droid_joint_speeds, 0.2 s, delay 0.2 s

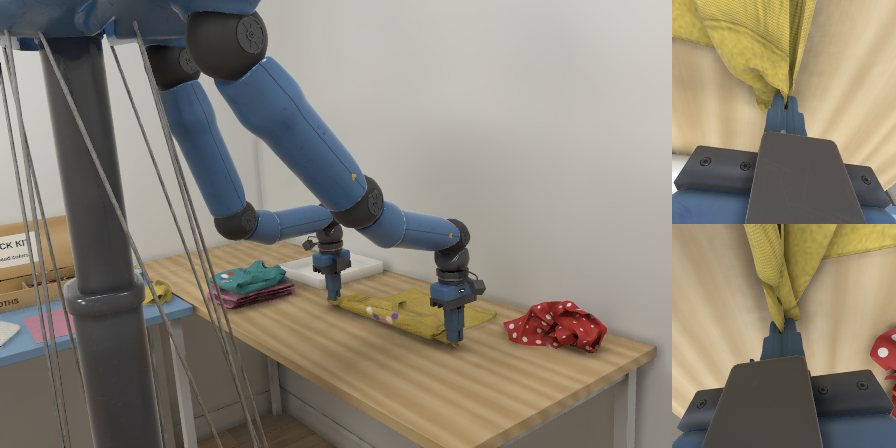R joints -22 36 37 0 -74 -79, 576 -13 833, -1 -1 -100, 98 20 -1, 4. L joints 26 13 74 0 -87 -104, 471 403 834, 0 0 -100, -98 -21 0, 3. Torso joints 791. Base. Camera -156 -1099 1368, 39 90 -20, 91 -41 -7

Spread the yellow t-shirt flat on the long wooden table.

[-0.02, 0.08, -0.20, 0.00, 0.12, 0.03, 0.98, -0.02, 0.03, -0.08, 0.02, 0.00, -0.02, 1.00, 0.000, 0.000, 0.000, 0.00]
